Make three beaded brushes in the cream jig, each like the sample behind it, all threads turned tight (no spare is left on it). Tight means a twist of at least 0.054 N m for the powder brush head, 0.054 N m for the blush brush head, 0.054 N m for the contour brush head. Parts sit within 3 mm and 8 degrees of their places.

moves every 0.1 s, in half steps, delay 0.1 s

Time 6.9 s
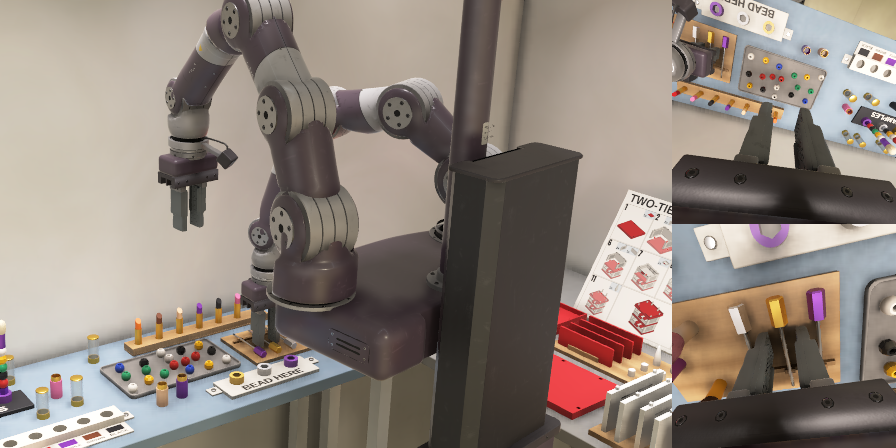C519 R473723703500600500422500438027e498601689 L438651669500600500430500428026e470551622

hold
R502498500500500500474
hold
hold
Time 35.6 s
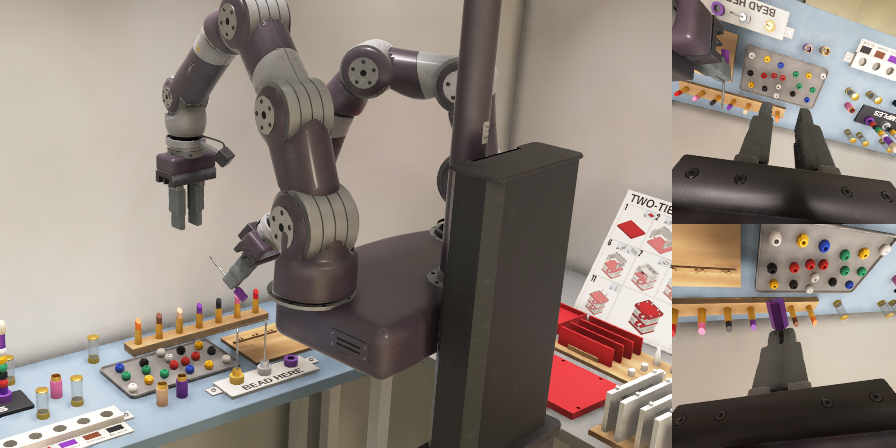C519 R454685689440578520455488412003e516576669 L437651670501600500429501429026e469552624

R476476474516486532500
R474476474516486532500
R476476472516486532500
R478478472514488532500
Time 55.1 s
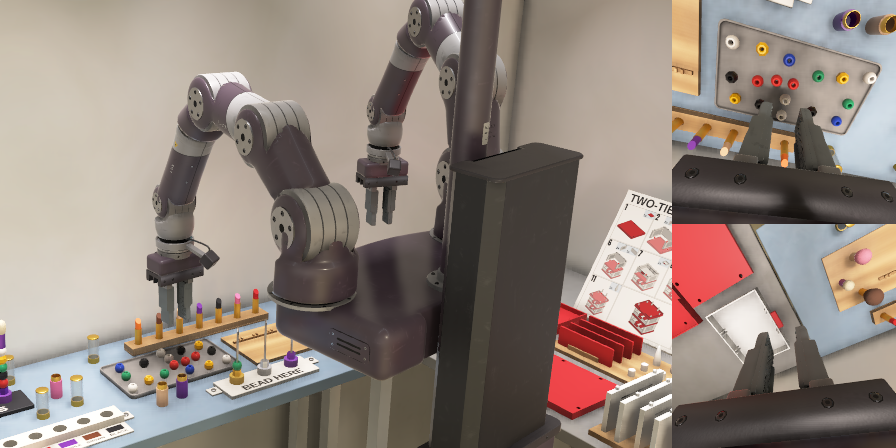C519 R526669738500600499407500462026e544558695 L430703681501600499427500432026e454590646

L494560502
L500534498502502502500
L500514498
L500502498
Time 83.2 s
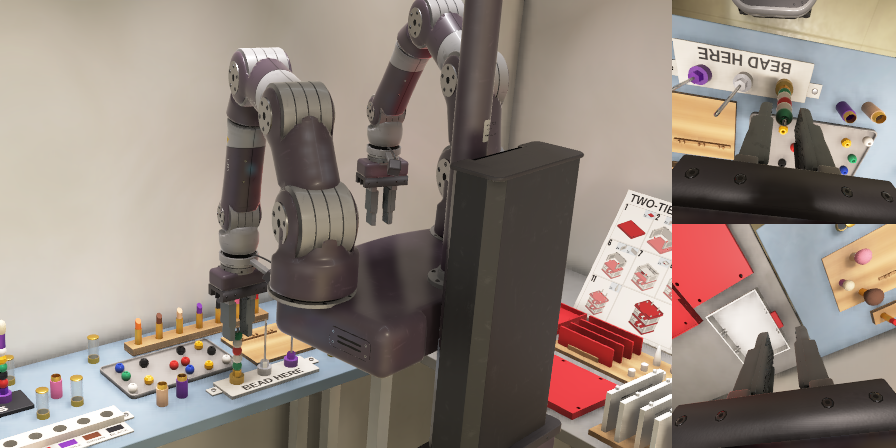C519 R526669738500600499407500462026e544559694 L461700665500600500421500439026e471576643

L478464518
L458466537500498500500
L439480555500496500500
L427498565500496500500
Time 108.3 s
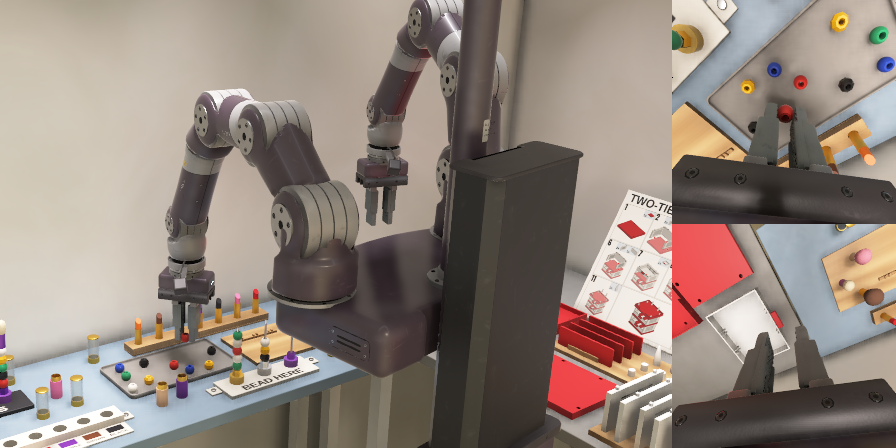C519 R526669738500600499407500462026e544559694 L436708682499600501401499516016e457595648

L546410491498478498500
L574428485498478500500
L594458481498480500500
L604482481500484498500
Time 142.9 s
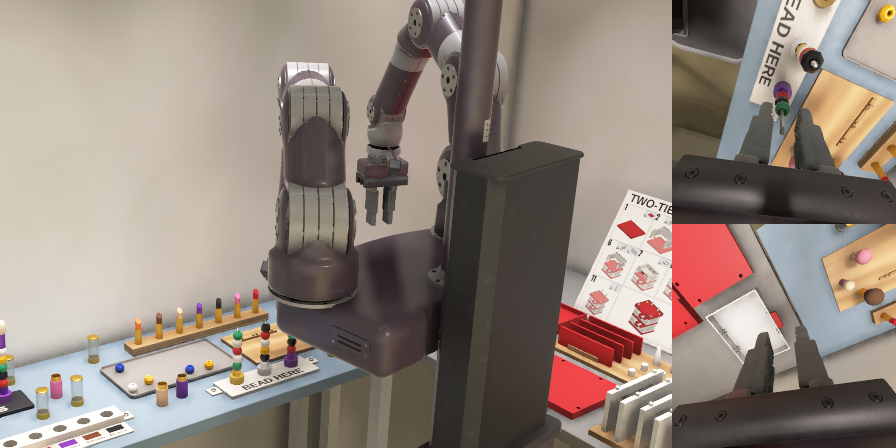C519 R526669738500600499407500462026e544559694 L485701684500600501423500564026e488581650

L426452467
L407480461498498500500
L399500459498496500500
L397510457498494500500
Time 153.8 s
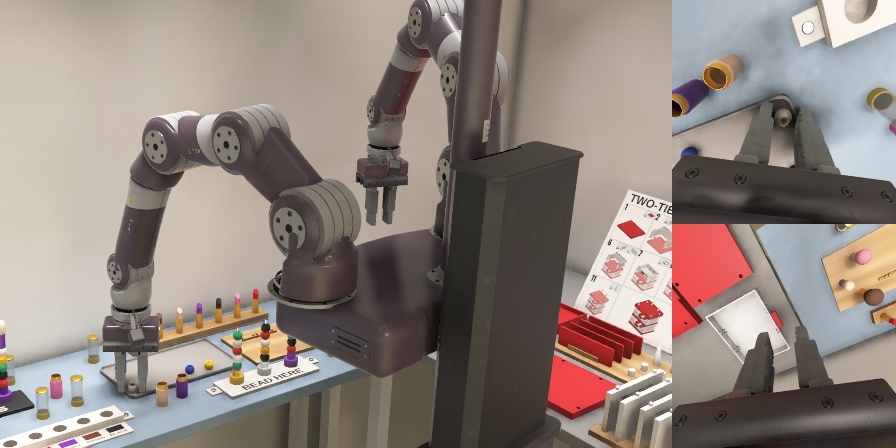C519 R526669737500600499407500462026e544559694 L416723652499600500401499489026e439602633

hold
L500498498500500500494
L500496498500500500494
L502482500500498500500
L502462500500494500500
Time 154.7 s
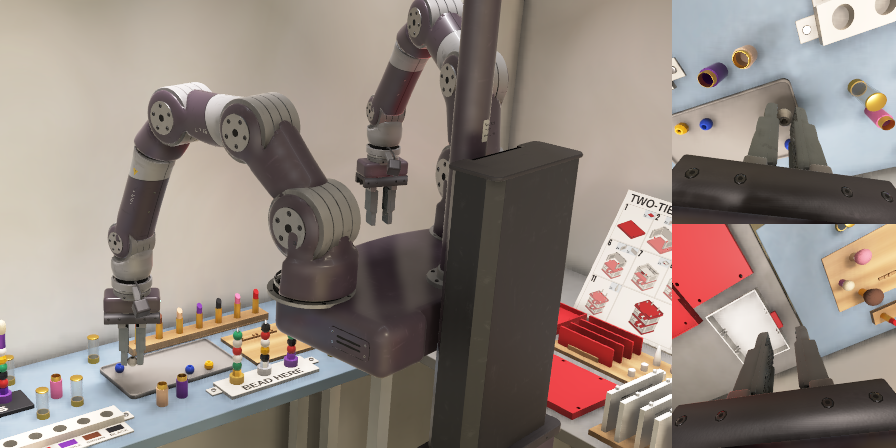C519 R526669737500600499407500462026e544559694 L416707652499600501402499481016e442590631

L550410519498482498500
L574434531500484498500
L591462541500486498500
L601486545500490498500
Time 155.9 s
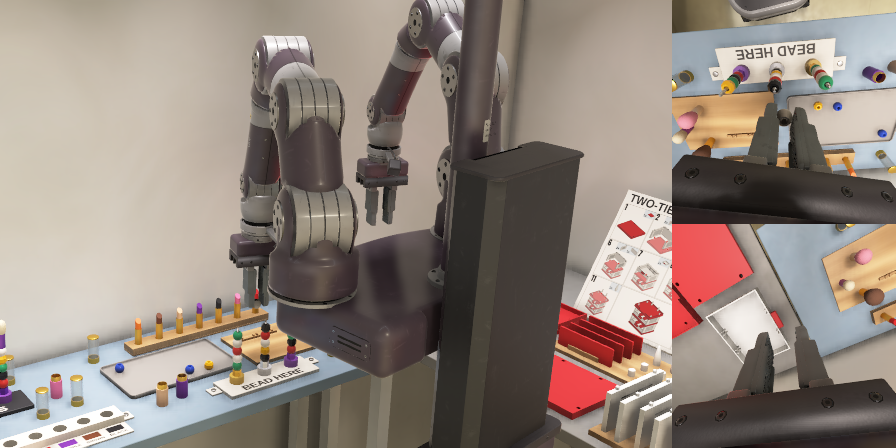C519 R526669738500600499407500462026e544559694 L471690678499600500409499459016e479571642

L576500533502494498500
L548500521502496498500
L524500508
hold
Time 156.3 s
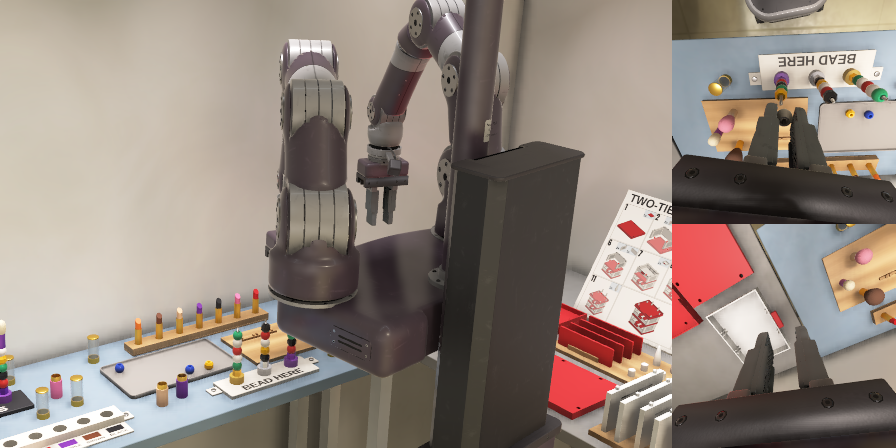C519 R526669738500600499407500462026e544559694 L485690684499600500410499456016e489573646

hold
hold
L500506498
L500516498
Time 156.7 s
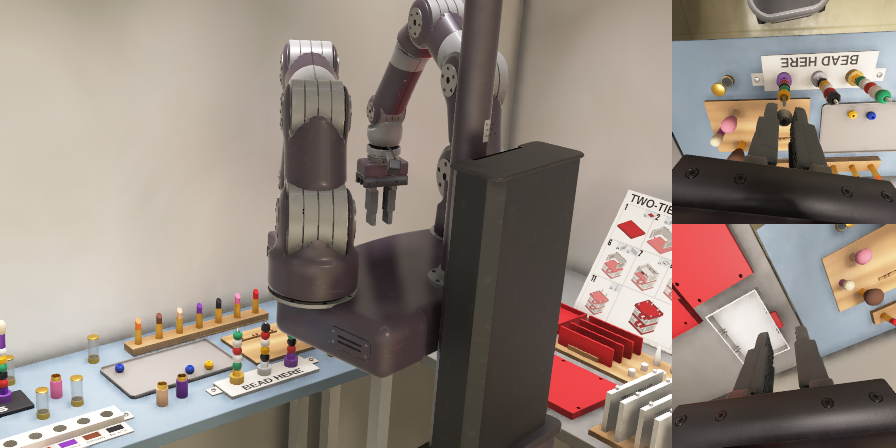C519 R526669738500600499407500462026e544559694 L486690684500600500410500456016e489573646

L500522498
L500522496
L500524496
L500524496
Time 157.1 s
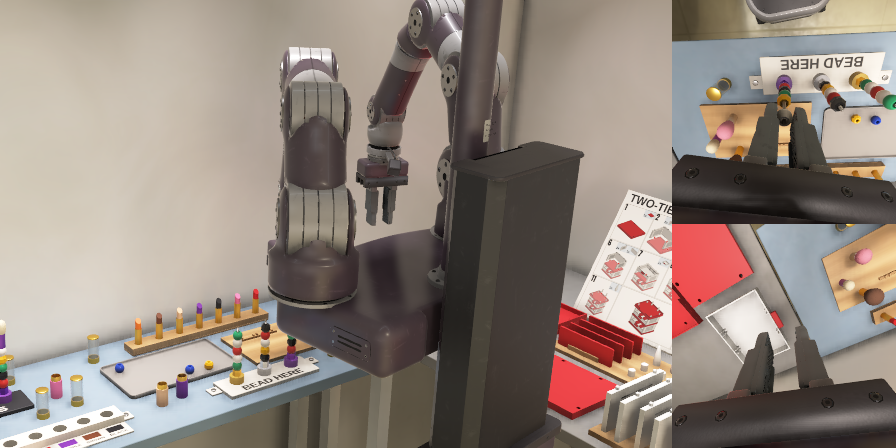C519 R526669738500600499407500462026e544559694 L486695684500600500410500456016e489577648

L500524496
L500520498
L500512498
hold
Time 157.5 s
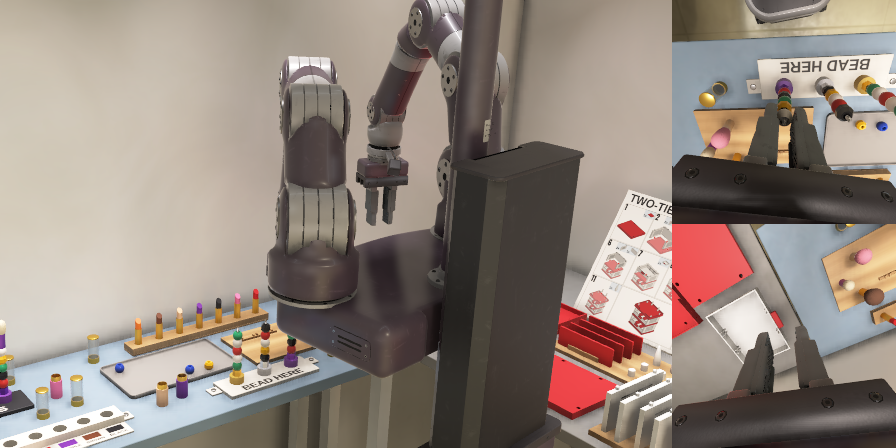C519 R526669738500600499407500462026e544559694 L486700684500600500410499456016e489581650

hold
R488504494500494500519 L500496498500500500510
R474514490500486500500 L500494498
R454528485500476500500 L500482498
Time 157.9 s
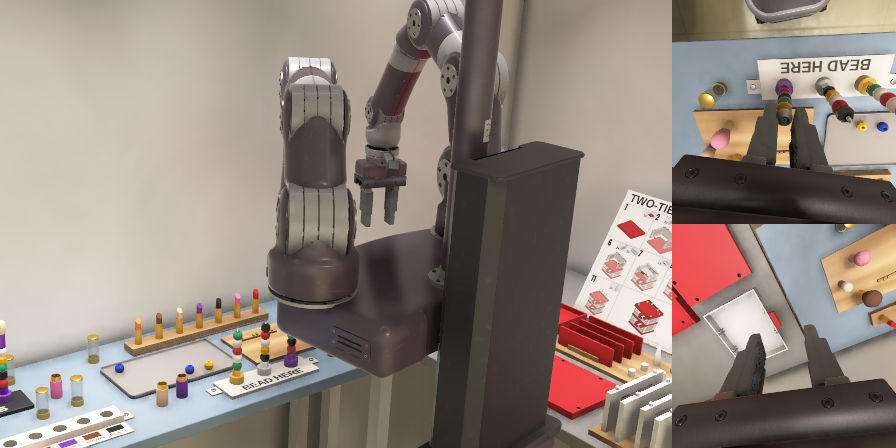C519 R525669737500600499409500459045e544559695 L486700684499600500410499456026e489581650

R436538483500468500500 L500462496
R426544479502464500500 L500430496
R424544479502462502500 L496408494500498500500
R422546479500462502500 L478410478500496500500
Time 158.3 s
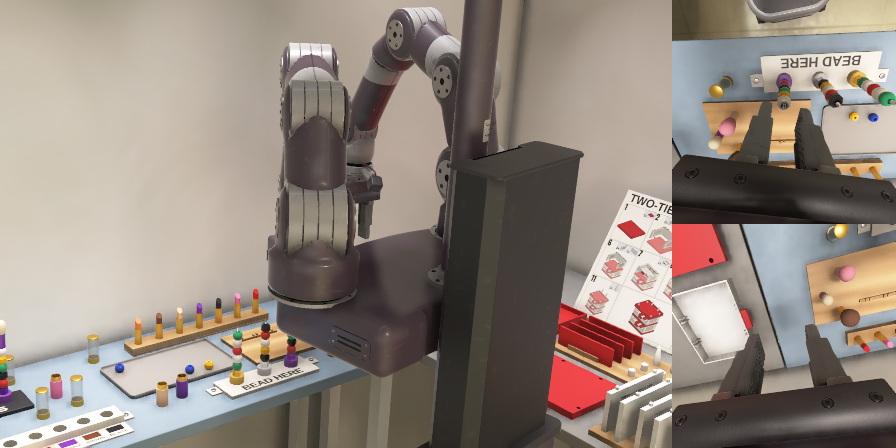C519 R511678734501600500421501439045e535564697 L486689684499600500410500456026e489575647

R422548477500462502500 L457426459500492500500
R418550477502460502500 L435454441498486500500
R416552479502460502500 L421478429498482500500
R424560481500464502500 L413488423498480500500
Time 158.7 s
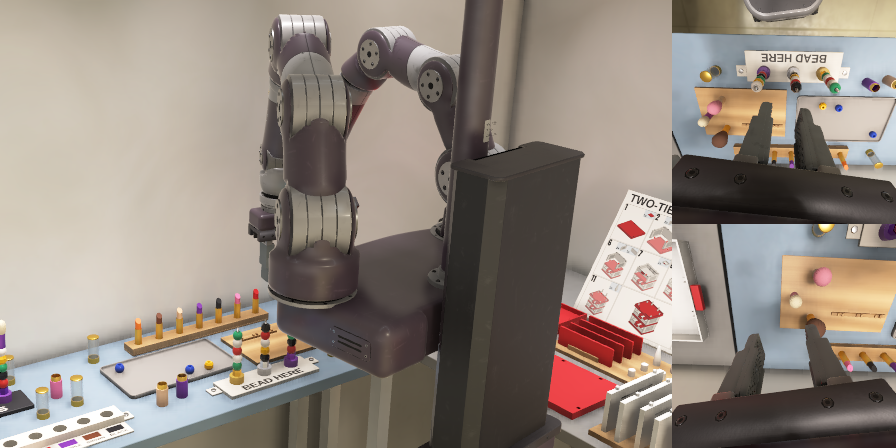C519 R495689729501600500441500419045e523574699 L475676675500600501414500449026e485562636

R436566483500468502500 L413488423498476500500
R458556487502478502500 L415488423498474500500
R480540494502488502500 L415488423498474500500
R494520496 L415488423498474502500
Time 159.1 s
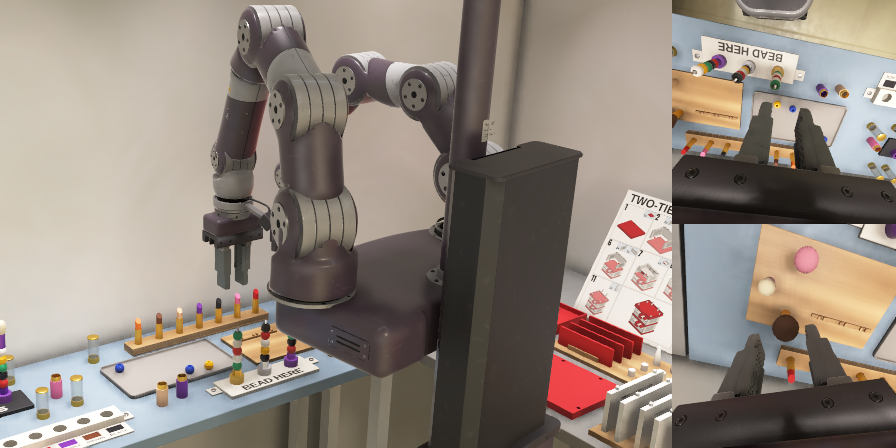C519 R483702727501600500458500409045e513586699 L456674660501600501424501435026e475558627

R500504498500498502500 L415488423498472502500
L413486425498472502500
R502498500 L413488423498472502500
L413488423498472502500
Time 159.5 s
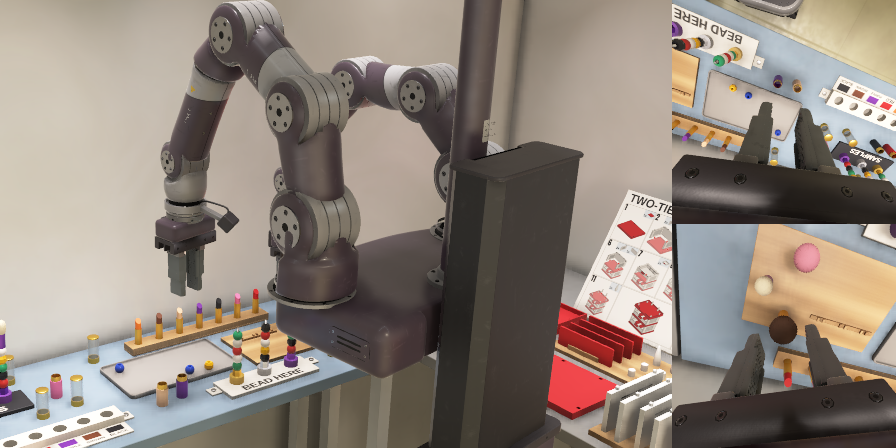C519 R483704726500600500459500409045e512588700 L438671644501600500438501421026e467556617

L413488425498474502500
L415488427498476502500
L421488429498478502500
L441490445498484502500
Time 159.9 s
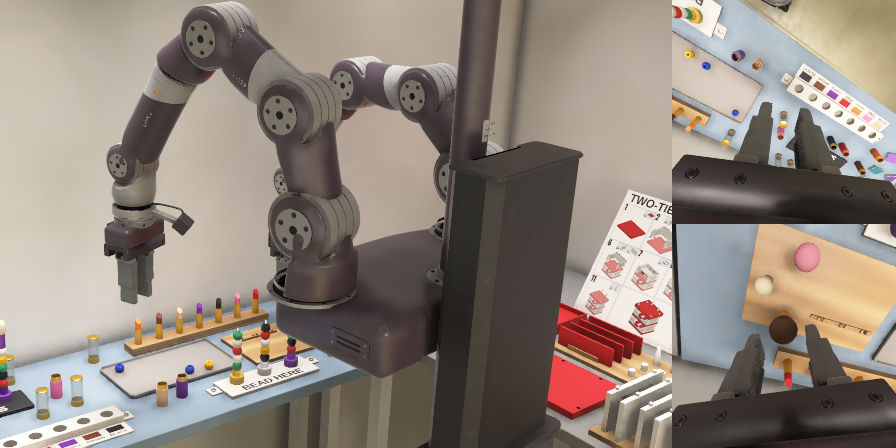C519 R483704727500600500459500409045e512588700 L420669629501600500454501411026e458556609

L460494463500490502500
L482496482
L494498494498498500500
hold
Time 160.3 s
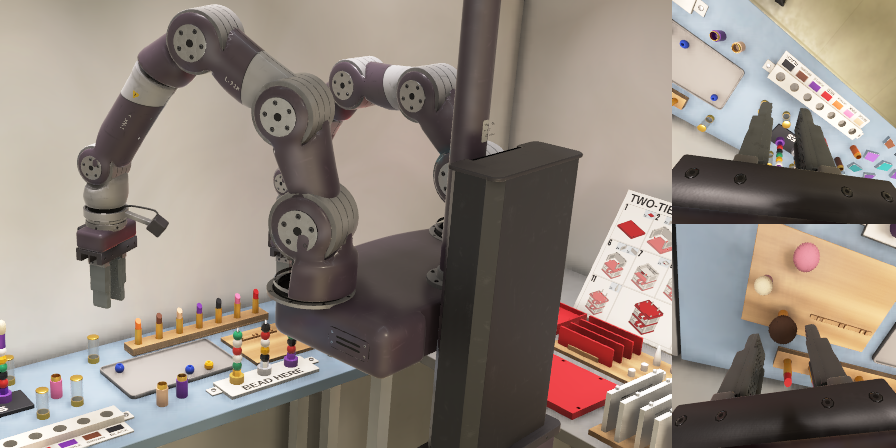C519 R482704726500600500459500409045e512588700 L412668623500600501459501409026e454557604

hold
hold
hold
L504498498
R504498500
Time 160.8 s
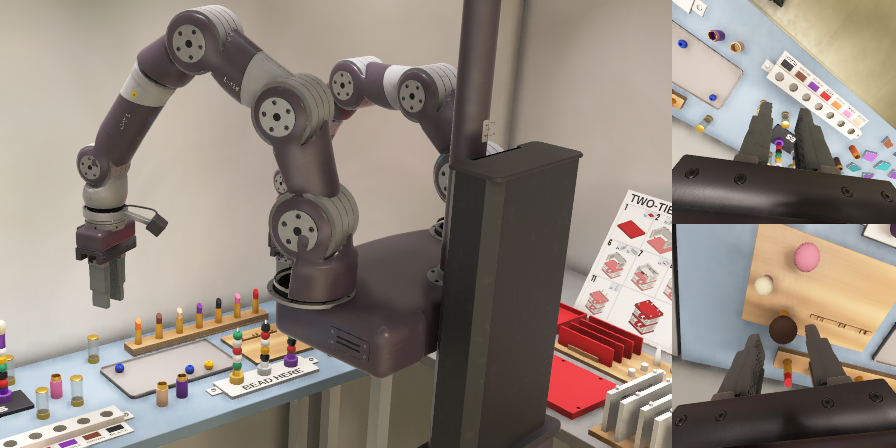C519 R483704726500600500459500409045e512588700 L412668623500600500460500409026e453557605

L504498500
hold
hold
hold
R500510500
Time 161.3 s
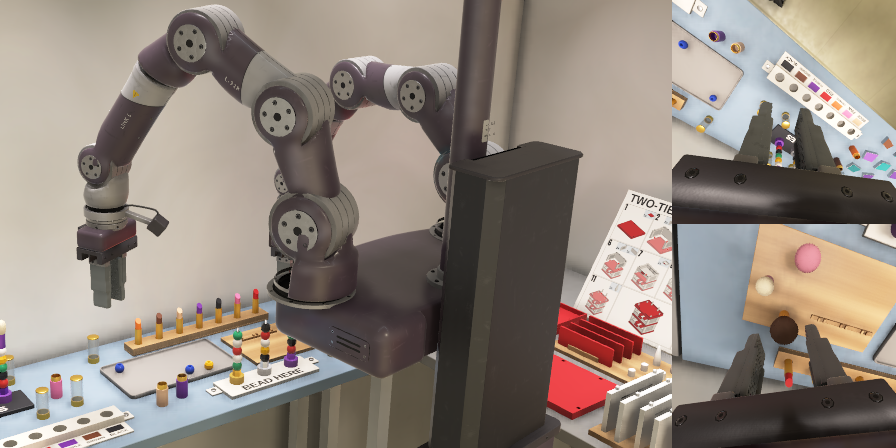C519 R483704727500600500459500409045e512588700 L413668623500600500460500409026e454557605

R500522500
R500532500
R498534502
R500530500
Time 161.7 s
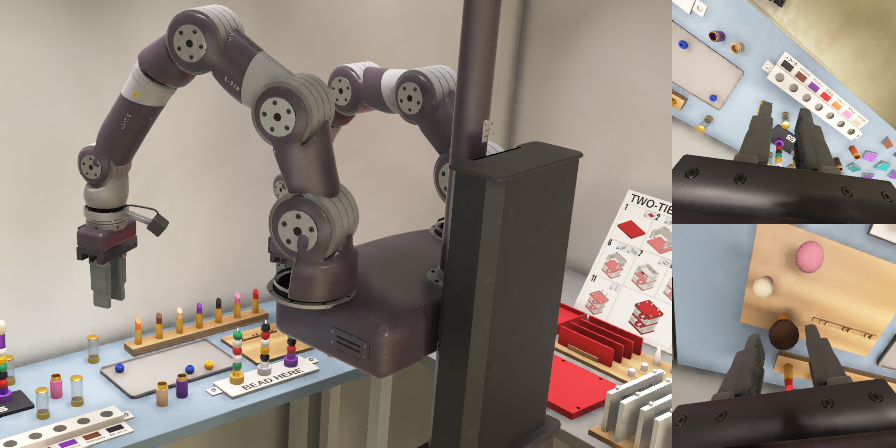C519 R483708727500600500459500409045e511592701 L413668623500600500460500409026e454557605

R502524498
R502514498
hold
hold
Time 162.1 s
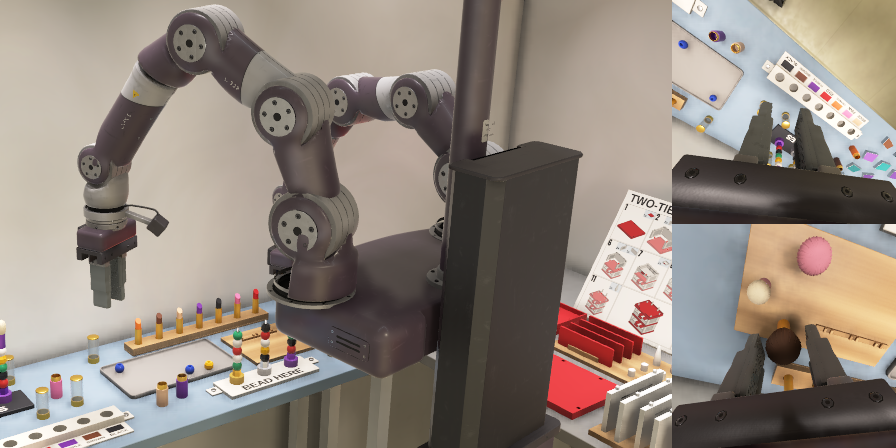C519 R482714727501600500459500409045e510596702 L412668623500600500460500409026e454557605

R502498500502500502486
hold
hold
R502498498500500500496
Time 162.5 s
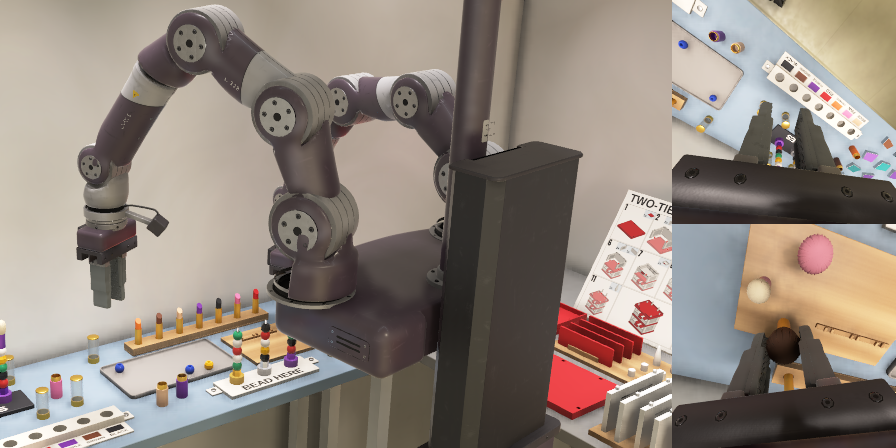C519 R482714727500600501459500409033e510596702 L412668623500600500460500409026e454557605

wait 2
R502494500
R502480500
R502460498
R504430498
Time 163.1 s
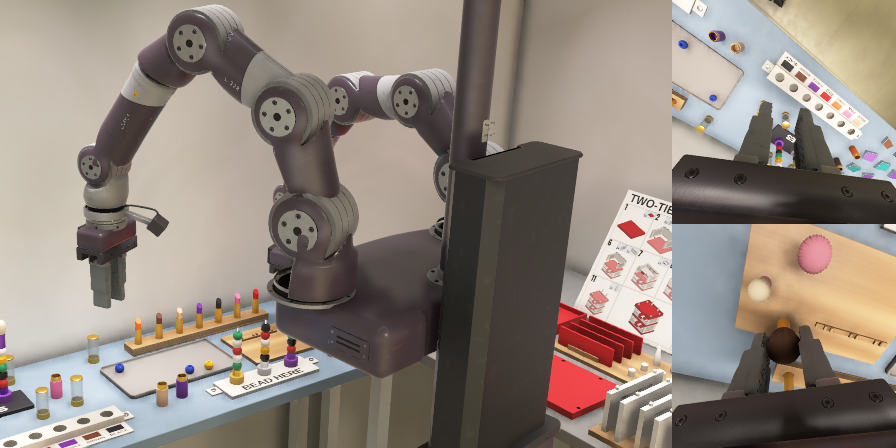C519 R482712727500600501459501409033e510595702 L412668623501600500460500409026e454557605

R502402496
R498390486498496498500
R494394472498492498500
R483422442498484500500
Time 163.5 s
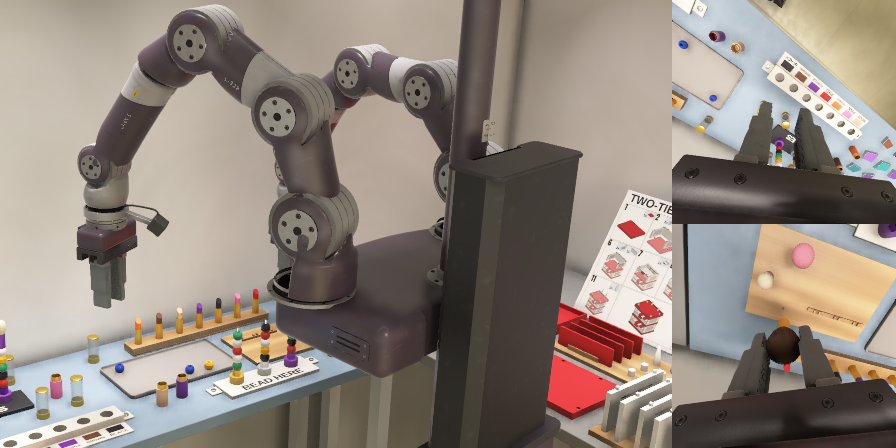C519 R482694726499600501460501408033e514580697 L413668623501600500460500409026e454557605

R471454410498478500500
R465480394498472498500
R463494390498470500500
R463500390498468500500
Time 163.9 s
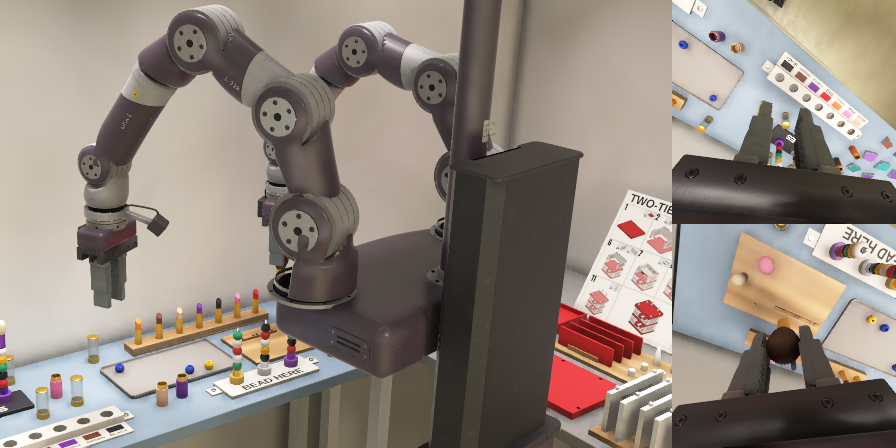C519 R477682710500600501474501403033e514570685 L413668623501600500460500409026e454557605

R463500388498468500500
R463500388498466500500
R463500388498466502500
R465500392498468502500
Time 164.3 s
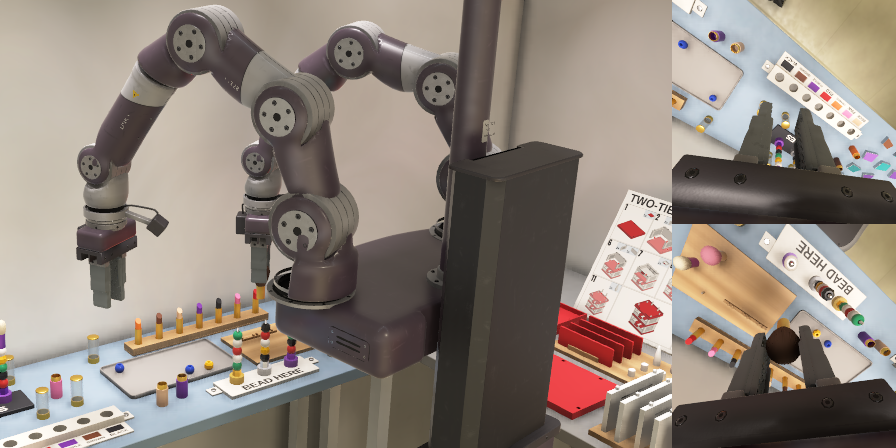C519 R468682686500600501497501400033e509569672 L412668623501600500460500409026e454557605

R467500398498470500500
R475500420498478500500
R485500448498486502500
R494498474500492502500
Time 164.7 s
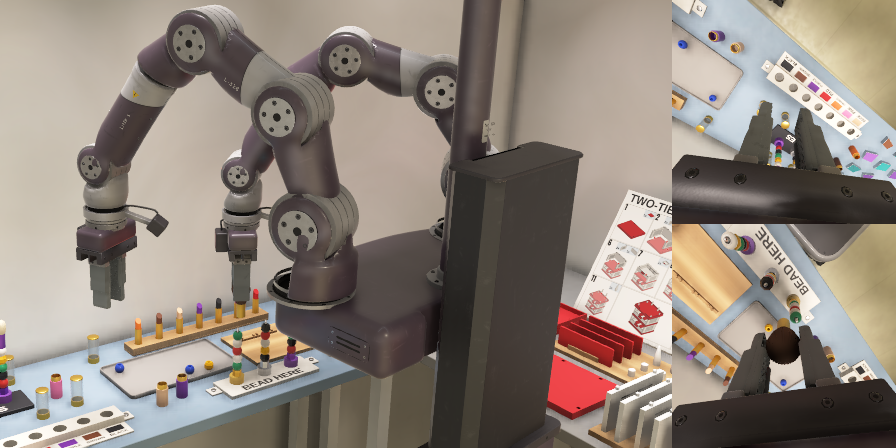C519 R462683666500600501518501402033e505570661 L412668623501600500460500409026e454557605

hold
hold
hold
hold
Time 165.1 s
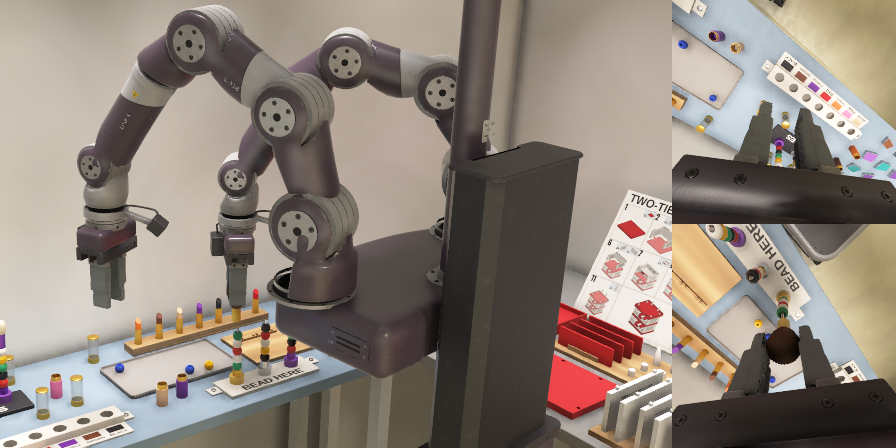C519 R460682663500600501521501402033e505570659 L412668623501600500460500409026e454557605

hold
R502500500
R504504502
R506508502
R506510502
R506510500
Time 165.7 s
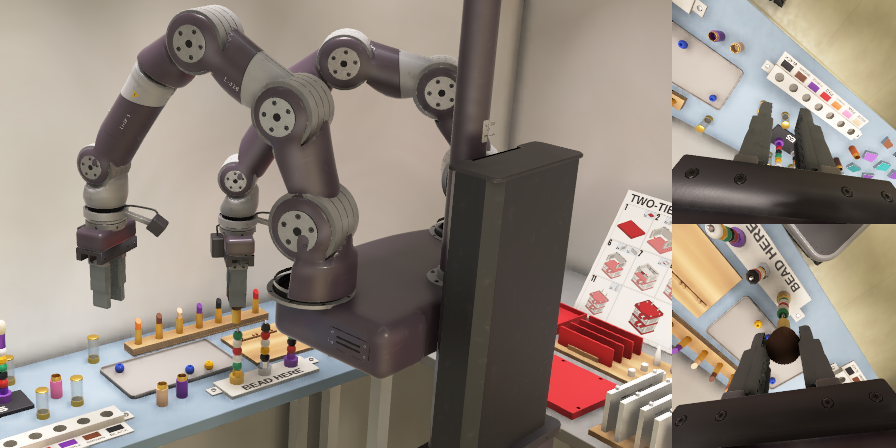C519 R461684663500600501521501402033e504571659 L412668623501600500460500409026e454557605

R504508500
R504508500
R504508502
R504510500
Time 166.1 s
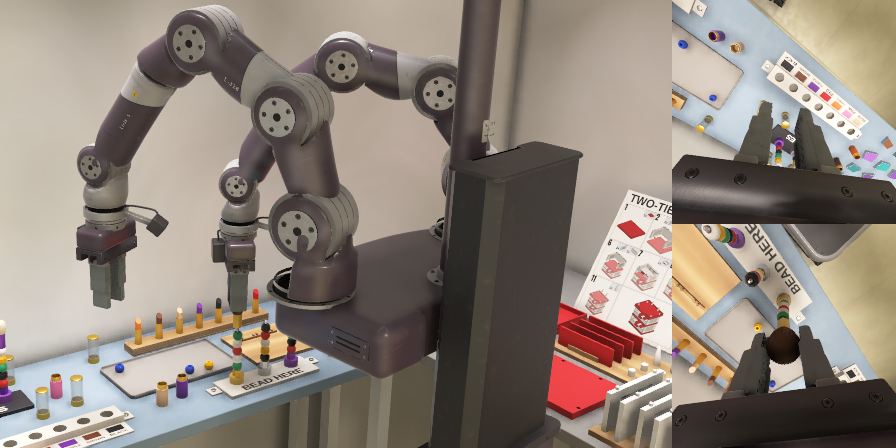C519 R461686663500600501521501402033e504572660 L412668623501600500460500409026e454557605

R502508500
R502506500500524500500
R502502500500566500500
R504498500500486500500
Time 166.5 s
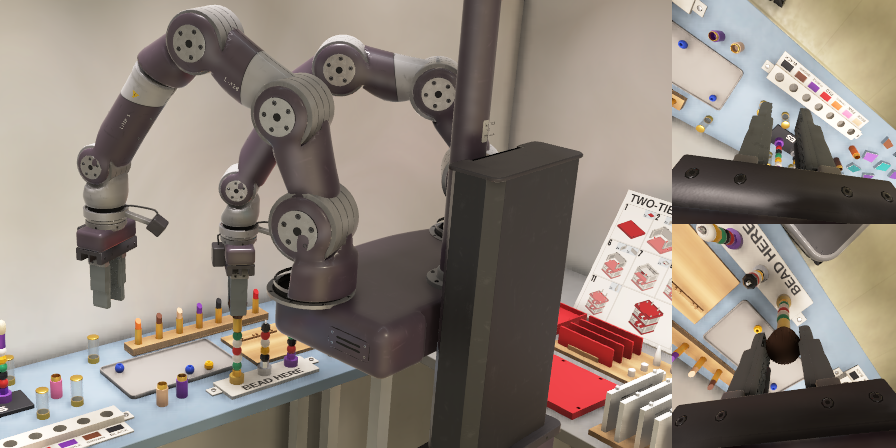C519 R461688663500600501515501401033e503573660 L412668623501600500460500409026e454557605

R504498500500450500500
hold
hold
hold
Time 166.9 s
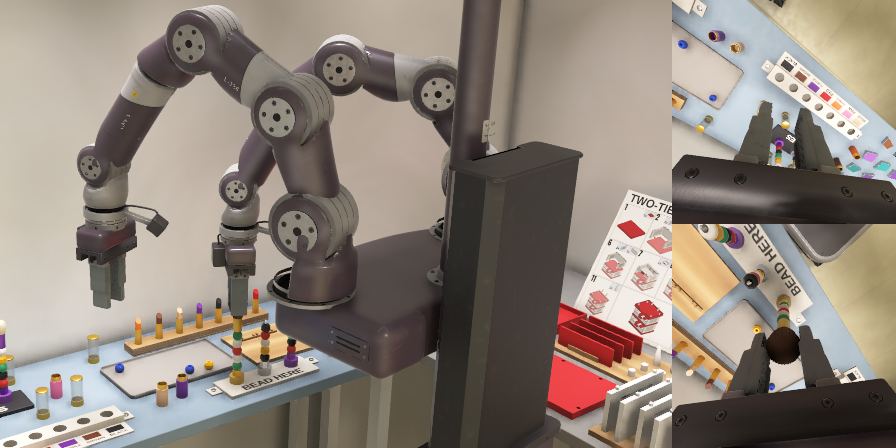C519 R461688663500600500521500402033e503573660 L412668623501600500460500409026e454557605

hold
R502498500500544500500
R502498500500588502500
R502498500500606502500
R504498500500608500500
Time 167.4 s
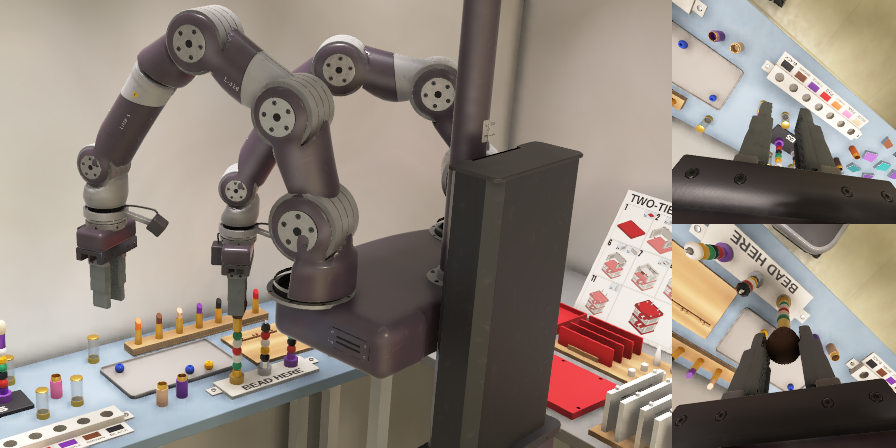C519 R461688663500600501490501401033e503573660 L412668623501600500460500409026e454557605

R504498500500608500500
R502498500498606502500
R502498500498608502500
R502498500500608500500
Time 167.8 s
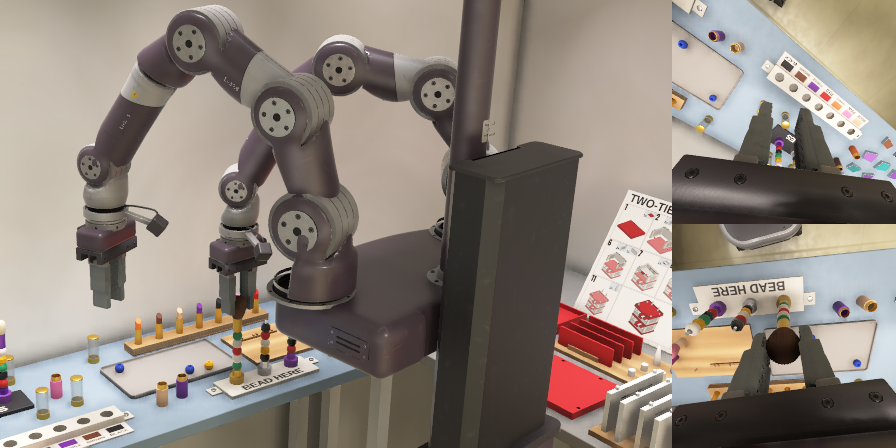C519 R461688663500600501422501437033e503573660 L412668623501600500460500409026e454557605

R502498498500608500500
R502498498500608502500
R504498500500608502500
R504498500500608502500
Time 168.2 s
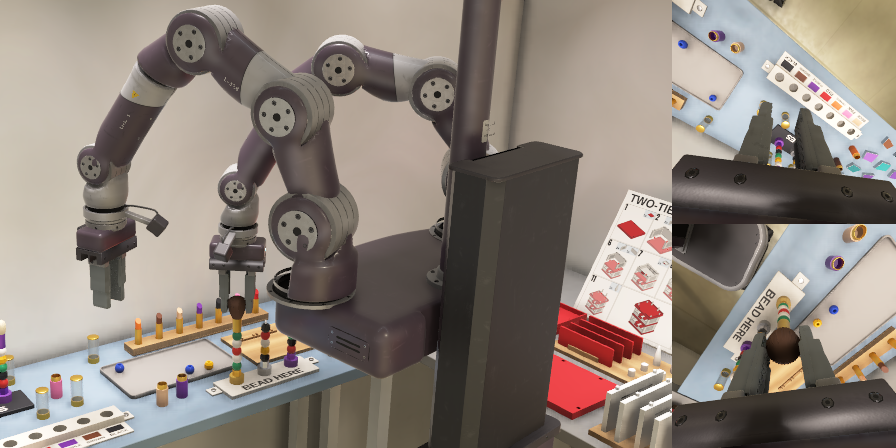C519 R461688663500600500401500512033e503573660 L412668623501600500460500409026e454557605

R502498500500608500500
R502498500498600500500
R502498500498564500500
R504498500500524500500
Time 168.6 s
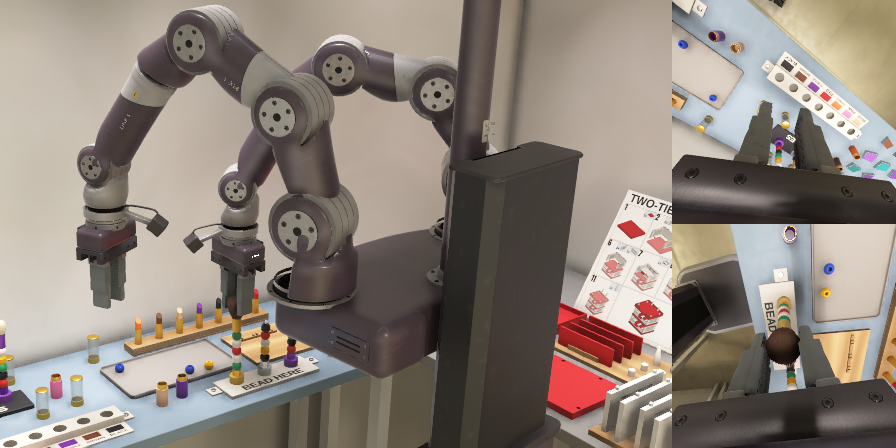C519 R461688663500600500438500578033e503573660 L412668623501600500460500409026e454557605

hold
hold
hold
hold
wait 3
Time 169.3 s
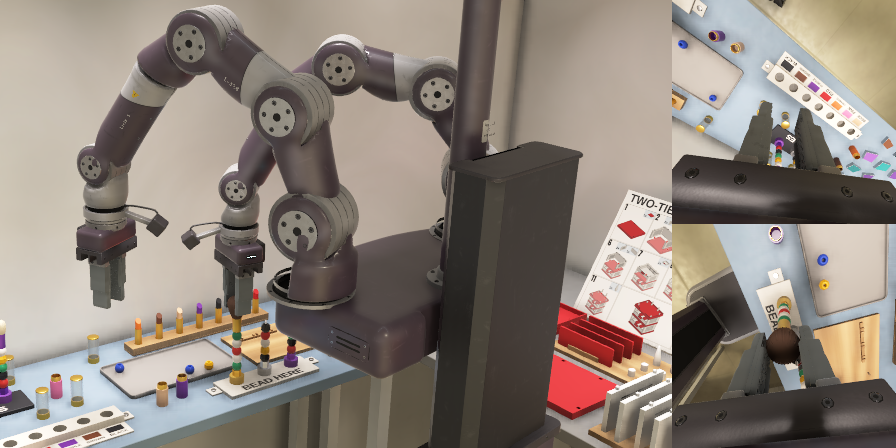C519 R461688663500600500446500584033e503573660 L412668623501600500460500409026e454557605

R504498500500456500510
R504498500500410500509
R502498500500392500500
R502500500500392500500
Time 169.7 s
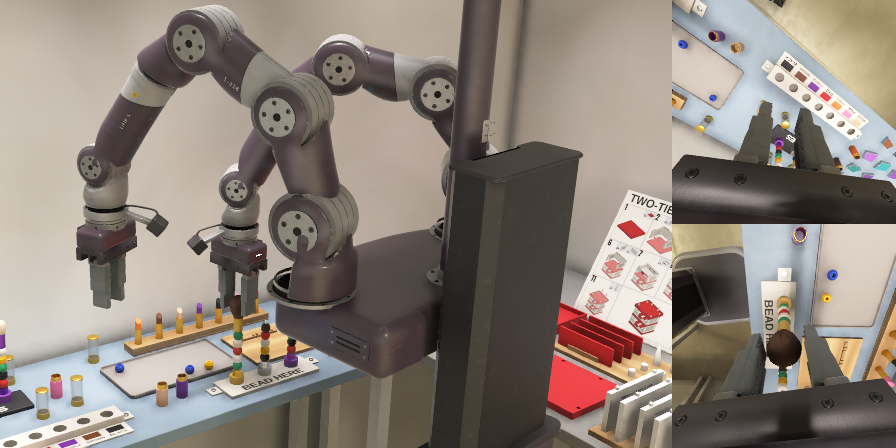C519 R461688663500600500417500555042e503573660 L412668623501600500460500409026e454557605

R502500500500390500500
R504498500500388500500
R504498500500390500500
R502498500500390500500
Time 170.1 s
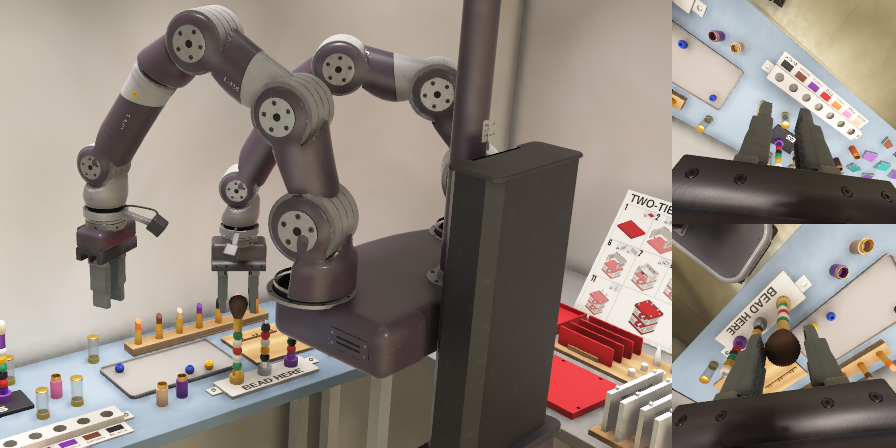C519 R461688663500600500403500478042e503573660 L412668623501600500460500409026e454557605

R502498500500390500500
R502498500500390500500
R504498500500390500500
R504498500500390500500
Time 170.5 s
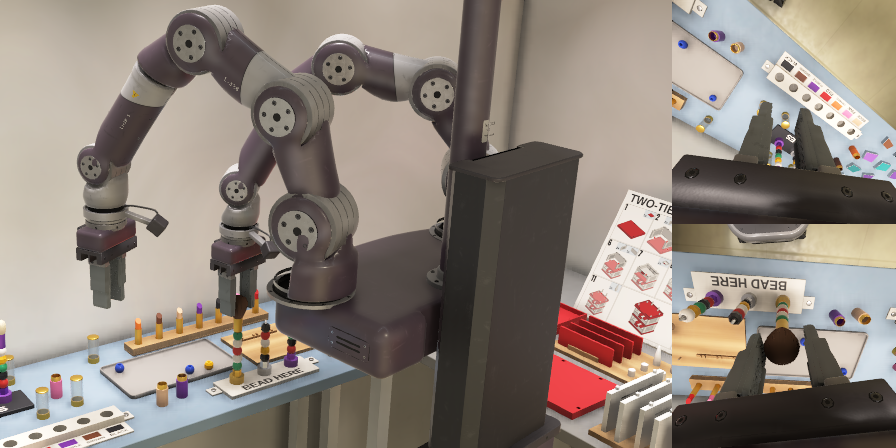C519 R461688663500600500449500414042e503573660 L412668623501600500460500409026e454557605

R502498500500390500500
R502500500500390500500
R502500500500390500500
R504498502500390500500
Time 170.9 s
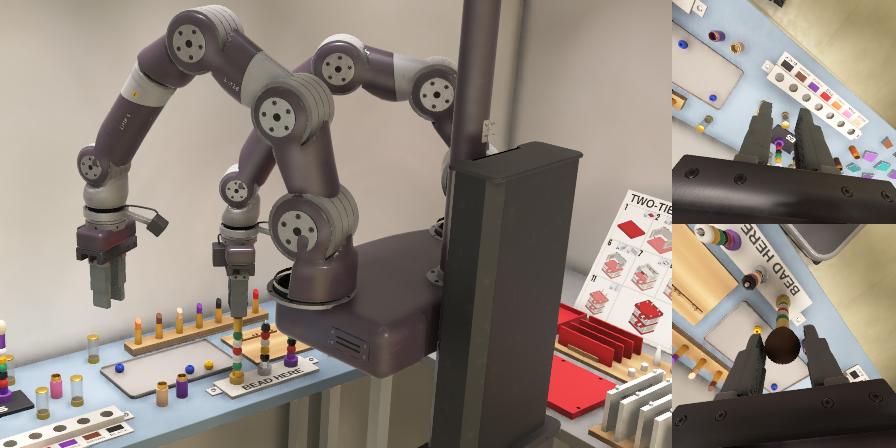C519 R461688663500600500528500404042e502573660 L412668623501600500460500409026e454557605

R504498500500390500500
R502498500500390500500
R502498500500388500500
R502498500500390500500
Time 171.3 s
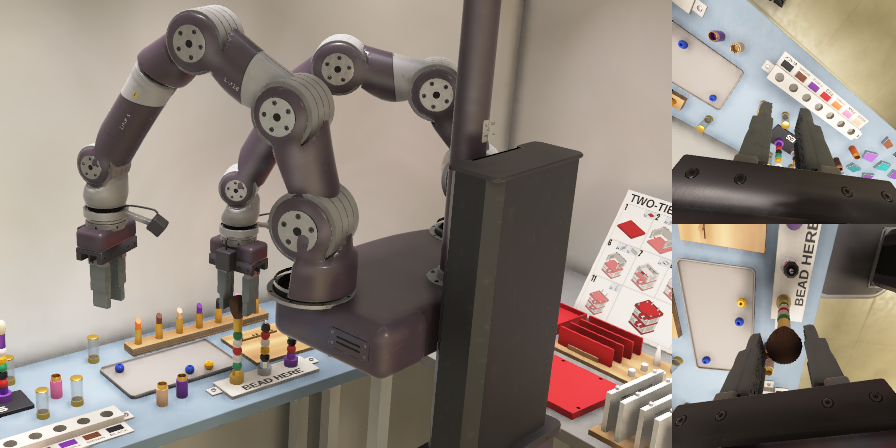C519 R461688663500600500589500455042e502573660 L412668623501600500460500409026e454557605

R504498500500392502500
R504498500500390502500
R504498500500390500500
R502498500500390500500
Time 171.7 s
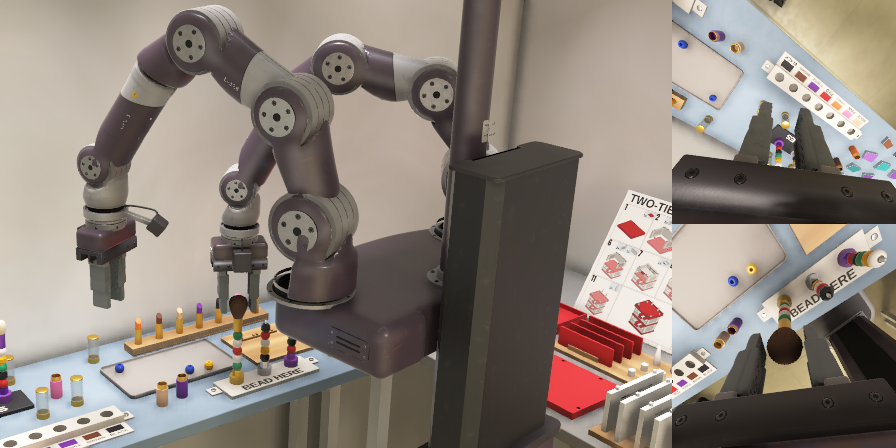C519 R462688663500600500594500534042e502573660 L412668623501600500460500409026e454557605

R502498500500390502500
R502498500500396502500
R502498500500424500500
R502498500500464500489
